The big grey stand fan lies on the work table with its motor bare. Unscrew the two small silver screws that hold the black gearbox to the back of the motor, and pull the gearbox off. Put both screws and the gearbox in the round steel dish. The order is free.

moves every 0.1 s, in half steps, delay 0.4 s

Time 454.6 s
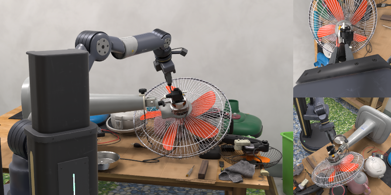C512 R520577692518579558515557419021e453532596

R500498498524596569500
R500498500524594569500
R500498498524592569500
R500498498524594569500
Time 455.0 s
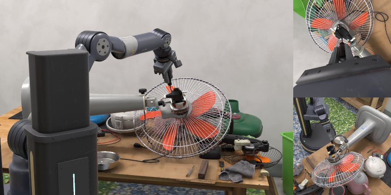C512 R520577692518579558433553449021e453532595

R500498498522596571500
R498498498522594569500
R498498498522592567500
R498498498524594569500
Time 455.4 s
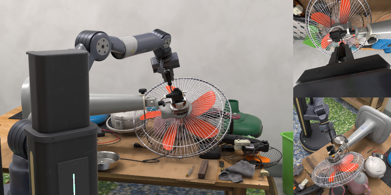C512 R520577692519578559402510518021e452532595

R498500498524594569500
R498498498524596569500
R498498498522596569500
R498498500522594569500
